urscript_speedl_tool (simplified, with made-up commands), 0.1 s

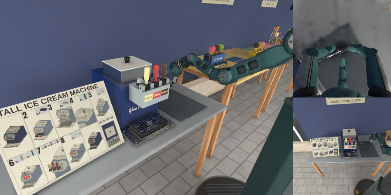R 192 510 1196, -22 94 26, 91 30 -30, 42, tips 0 -29 153, 25 14 152, -25 15 152. Base. Camera 1312, 2 47 88, 100 -5 0

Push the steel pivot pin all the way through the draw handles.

speedl(in_tool([-0.011, 0.018, 0.058, 0.00, 0.00, 0.00]), a=5)
rq_move(184)
set_thumb([0.000, 0.000, 0.000])
set_index([0.000, 0.000, 0.000])
set_middle([0.000, 0.000, 0.000])
set_base([0.000, 0.000, 0.00])
